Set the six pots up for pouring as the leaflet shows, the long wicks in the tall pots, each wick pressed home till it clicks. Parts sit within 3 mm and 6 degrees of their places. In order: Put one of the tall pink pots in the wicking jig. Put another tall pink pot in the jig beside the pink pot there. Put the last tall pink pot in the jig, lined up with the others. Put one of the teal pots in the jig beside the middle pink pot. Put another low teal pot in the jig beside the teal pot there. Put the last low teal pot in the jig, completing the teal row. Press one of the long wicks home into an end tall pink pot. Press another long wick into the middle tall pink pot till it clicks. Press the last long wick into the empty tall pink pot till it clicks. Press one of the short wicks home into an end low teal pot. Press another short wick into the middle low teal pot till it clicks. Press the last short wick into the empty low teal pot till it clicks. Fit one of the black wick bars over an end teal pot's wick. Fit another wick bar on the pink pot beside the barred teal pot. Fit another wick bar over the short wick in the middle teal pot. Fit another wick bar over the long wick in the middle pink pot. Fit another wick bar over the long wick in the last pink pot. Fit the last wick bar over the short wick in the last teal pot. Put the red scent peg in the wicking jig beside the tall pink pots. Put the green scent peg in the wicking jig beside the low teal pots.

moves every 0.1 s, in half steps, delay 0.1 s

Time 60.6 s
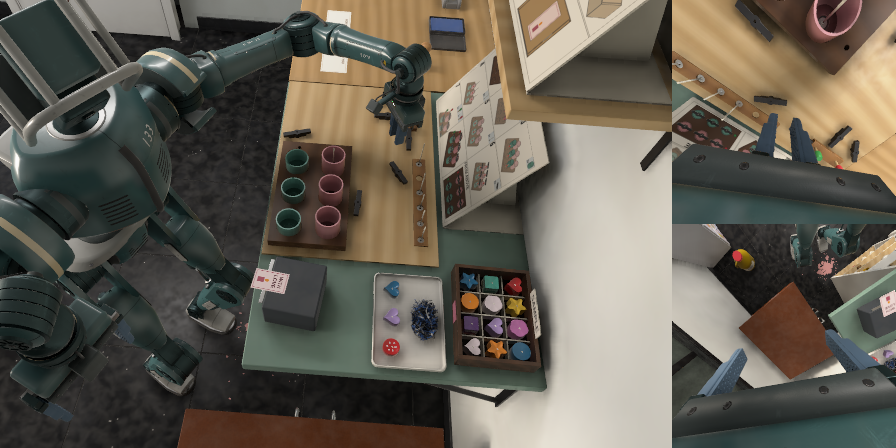C558 R426682298500600500548500588110e352644300 L546727453500600499463501593019e489693498

L568512510
L547512508
L527512506
L512508503
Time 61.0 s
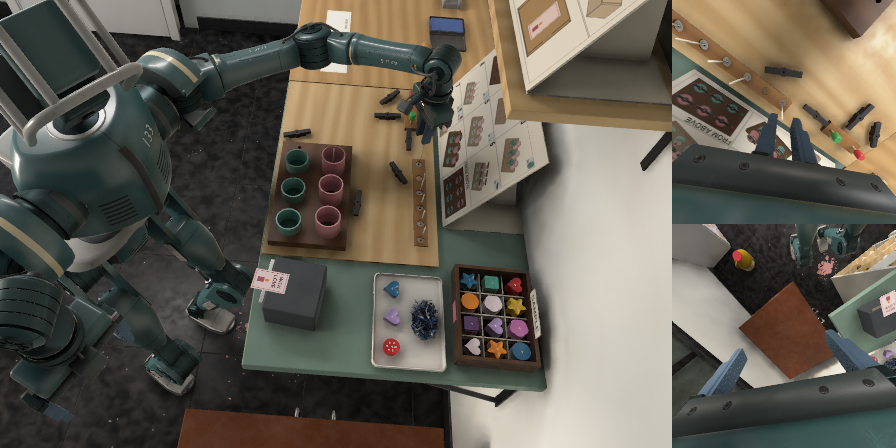C558 R426682298500600500548500588110e352644300 L561729456500600499463501593019e494692487

hold
hold
hold
L500510500
L500522500
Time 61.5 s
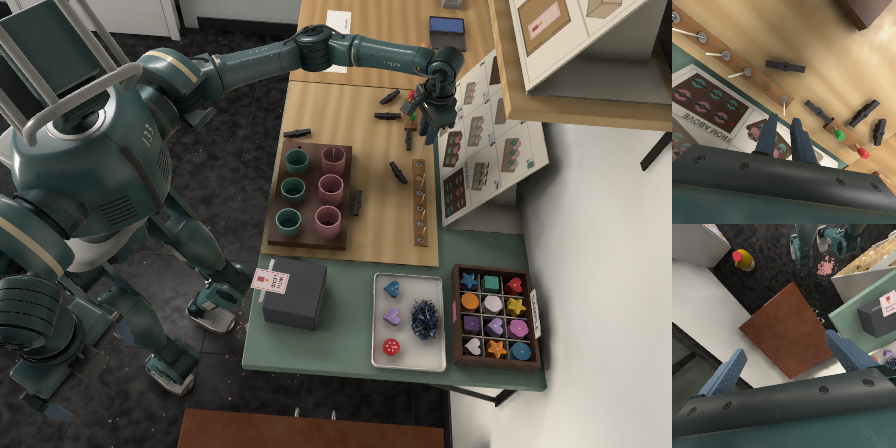C558 R426682298500600500548500588110e352644300 L562730456501600499463501593019e495692486

L500534500
L500538500
L500532500
L500520500
